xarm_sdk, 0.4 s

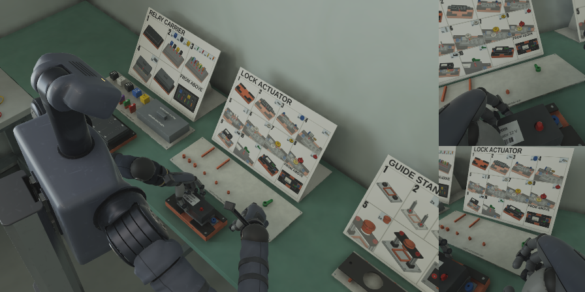R 420 -112 123, -18 56 -81, 95 31 0, 15, tips 17 26 106, 17 68 108, 6 43 74, -10 40 66, -22 39 59. L 366 53 68, 9 -45 -89, -99 -17 -1, 34, tips 15 -14 124, 16 -81 125, 7 -45 62, -10 -42 56, -22 -42 51. Camera -113 -804 1388, 38 56 -73, 82 -57 -1
right.set_servo_cartesian([420.0, -111.9, 122.5, 179.8, -36.0, 108.0])
right.set_gripper_position(131)
right.move_thumb(17.2, 25.9, 106.1)
right.move_index(17.1, 67.9, 107.7)
right.move_middle(5.8, 43.4, 74.1)
right.move_ring(-9.8, 39.9, 65.9)
right.move_little(-21.7, 38.9, 59.3)
left.set_servo_cartesian([366.0, 52.8, 68.4, -179.5, -27.3, -80.3])
left.set_gripper_position(303)
left.move_thumb(15.2, -13.6, 124.3)
left.move_index(15.5, -80.8, 125.2)
left.move_middle(6.6, -44.9, 62.4)
left.move_ring(-10.0, -42.4, 56.2)
left.move_little(-21.8, -41.8, 51.0)

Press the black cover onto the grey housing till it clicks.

right.set_servo_cartesian([420.0, -112.1, 122.5, 179.8, -36.0, 108.0])
right.set_gripper_position(130)
right.move_thumb(17.7, 25.4, 106.0)
right.move_index(17.3, 67.6, 107.3)
right.move_middle(6.3, 43.5, 73.7)
right.move_ring(-9.8, 39.8, 65.9)
right.move_little(-21.3, 38.9, 58.9)
left.set_servo_cartesian([366.3, 52.4, 59.6, -179.5, -27.3, -80.3])
left.set_gripper_position(167)
left.move_thumb(16.2, -31.9, 121.4)
left.move_index(17.0, -62.9, 122.4)
left.move_middle(6.6, -44.9, 62.3)
left.move_ring(-10.4, -41.9, 56.7)
left.move_little(-21.3, -41.4, 51.4)
